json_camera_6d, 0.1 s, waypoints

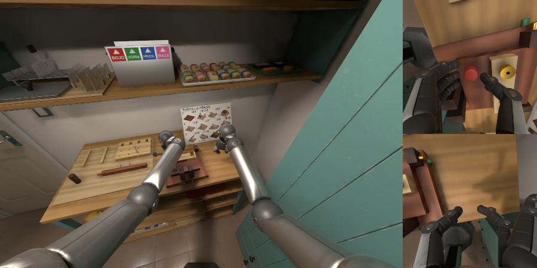R 132 109 840, 4 52 85, 99 -15 5, 27, tips 0 -23 145, 23 101 130, 0 22 147, -23 101 131. L -177 198 836, 2 76 65, 0 -65 76, 38, tips 0 29 145, 23 -27 147, 0 -27 147, -23 -27 147. Base. Head 0 41. Camera 810, 0 -75 -66
{"right": {"position": [0.132, 0.109, 0.840], "rotation": [-0.157, -0.840, 0.519, 0.987, -0.154, 0.049], "gripper": 0.027, "thumb": [0.000, -0.023, 0.145], "index": [0.023, 0.101, 0.130], "middle": [0.000, 0.022, 0.147], "ring": [-0.023, 0.101, 0.131]}, "left": {"position": [-0.177, 0.198, 0.836], "rotation": [-1.000, 0.009, 0.013, 0.004, -0.649, 0.761], "gripper": 0.038, "thumb": [0.000, 0.029, 0.145], "index": [0.023, -0.027, 0.147], "middle": [0.000, -0.027, 0.147], "ring": [-0.023, -0.027, 0.147]}, "base": [0.000, 0.000, 0.000], "head": [-0.001, 0.717]}

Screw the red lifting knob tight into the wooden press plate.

{"right": {"position": [0.132, 0.109, 0.840], "rotation": [-0.158, -0.841, 0.518, 0.987, -0.157, 0.045], "gripper": 0.027, "thumb": [0.000, -0.024, 0.145], "index": [0.023, 0.103, 0.129], "middle": [0.000, 0.022, 0.147], "ring": [-0.023, 0.103, 0.129]}, "left": {"position": [-0.177, 0.197, 0.837], "rotation": [-1.000, 0.000, 0.020, 0.015, -0.651, 0.759], "gripper": 0.039, "thumb": [0.000, 0.029, 0.145], "index": [0.023, -0.027, 0.147], "middle": [0.000, -0.028, 0.147], "ring": [-0.023, -0.027, 0.147]}, "base": [0.001, 0.000, 0.000], "head": [-0.006, 0.718]}
